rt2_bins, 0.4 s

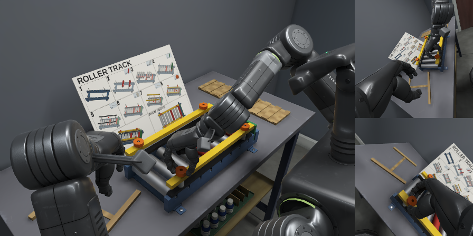R 388 177 130, -3 3 -100, 95 32 -2, 24, tips 14 26 124, 24 64 125, 6 66 125, -10 43 56, -22 42 51. L 359 401 282, 11 -13 -99, -63 76 -17, 38, tips 15 -20 124, 24 -73 125, 6 -73 125, -10 -40 66, -22 -39 60. Base. Camera -3 609 693, 57 -60 -56, -71 -70 2

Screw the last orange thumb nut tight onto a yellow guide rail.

0 129 127 130 127 128 117 179 126 120 130 129 134 129 128 132 129 128 128 128 128 128 128 129 128 128 128 128 128 153 128 128 128 128 128 128 128 128 128 128 128 128 128 128 128 128 128 128
